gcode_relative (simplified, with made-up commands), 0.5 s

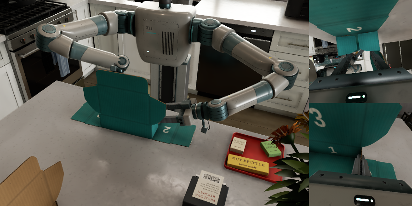R 592 -119 46, 82 -2 -57, -2 -100 0, 3. L 553 111 84, -1 -96 -29, 100 -1 0, 77. Base. Camera 1456 385 808, -78 -24 -58, -30 95 1

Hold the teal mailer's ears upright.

T1 G91 G1 X-1.2 Y-0.2 Z4.4 A0.0 B1.1 C0.0 S23.9
T2 G91 G1 X0.1 Y0.0 Z-2.2 A0.2 B0.8 C0.1 S77.7
